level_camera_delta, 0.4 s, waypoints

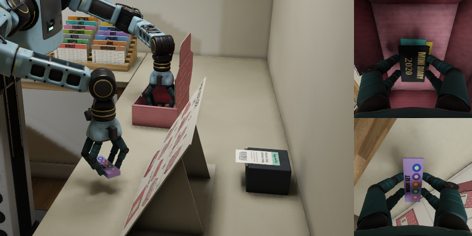R -170 592 1092, 0 100 0, 79 0 62, 31, tips 19 -23 130, 19 24 131, -19 23 131, -19 -24 131. L -40 619 1597, 0 100 0, 98 0 -19, 51, tips 19 34 131, 19 -33 131, -19 -33 131, -19 34 131. Base. Camera 655, 1 39 92, 100 -3 0

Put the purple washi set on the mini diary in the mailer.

R519490585500456500485t500510497i500484495m500485495r500514495 L499499500500500500507t500505500i500495500m500495500r500505500 B500500500
